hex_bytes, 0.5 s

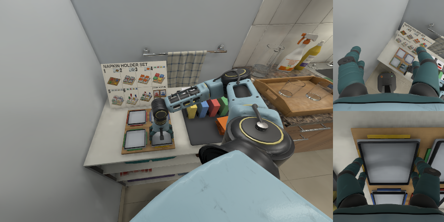R -29 566 315, 0 100 0, -99 0 -12, 106, tips 19 -61 131, 19 62 131, -19 62 131, -19 -61 132. L -283 -108 196, -37 77 52, 77 -6 63, 112, tips 19 66 131, 19 -66 131, -19 -66 131, -19 66 131. Base. Head -41 49. Camera 601, 0 75 66, 100 0 0

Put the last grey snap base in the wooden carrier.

80480381C8008008002F28007987E98008A07E88008A07E88007657F2800800800800800800000800800800800800800800800800800800800800800800800800
